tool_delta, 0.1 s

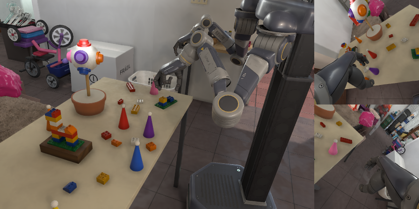R 183 469 1486, 0 100 0, -96 0 28, 57, tips 15 11 124, 24 82 125, 7 82 125, -10 40 66, -22 39 59. L 71 448 953, 1 100 0, 100 -1 -10, 55, tips 15 -12 124, 24 -82 125, 6 -82 125, -10 -40 66, -22 -39 60. Base. Camera 1422, 3 49 87, 100 -5 0

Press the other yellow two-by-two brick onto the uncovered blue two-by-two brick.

R500500500500500500499t500500500i500500500m500500500r500500500l500500499 L480488508500500493501t500500500i500500500m500500500r500500500l500500499 B500500500
